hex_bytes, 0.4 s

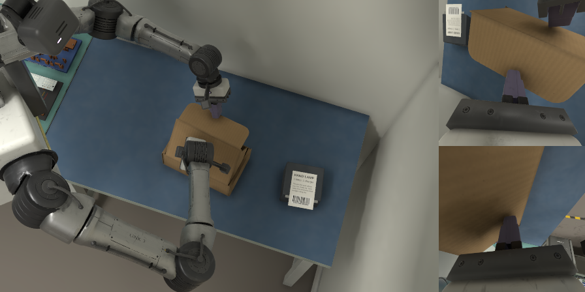R -30 1632 638, -17 92 34, -20 31 -93, 0. L 52 1573 755, 21 84 -49, -93 34 18, 0. Base. Camera 1780, 3 92 38, 100 -4 0

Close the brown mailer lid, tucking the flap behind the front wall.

80F7E581B800800800FFF7A98AF985800800800FFF800800800
